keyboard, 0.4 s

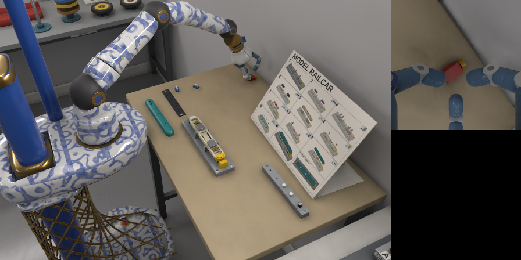R 208 913 1366, 43 89 13, 68 -23 -70, 28, tips 0 -22 132, 19 11 133, -19 11 132. Base. Camera 950, -2 67 74, 100 3 0

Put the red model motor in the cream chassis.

> d1 f4 w1
